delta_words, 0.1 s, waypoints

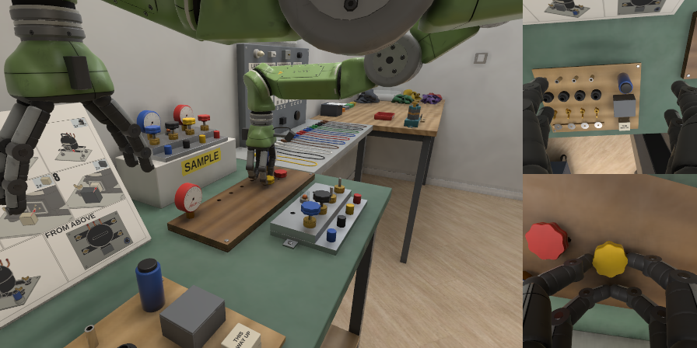R -1 304 785, -1 100 0, -30 0 -96, 31, tips 18 -23 146, 18 24 146, -18 6 141, -18 -5 141. L -214 130 340, 0 100 0, 59 0 81, 126, tips 18 74 147, 18 -74 147, -18 -74 147, -18 74 147. Base. Camera 323, 0 35 94, 100 0 0

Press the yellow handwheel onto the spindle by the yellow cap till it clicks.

R right 10 up 10 near 5 close 14t500522491i500469487m500489494r500512494 L left 1 tipaway 0 B500500500
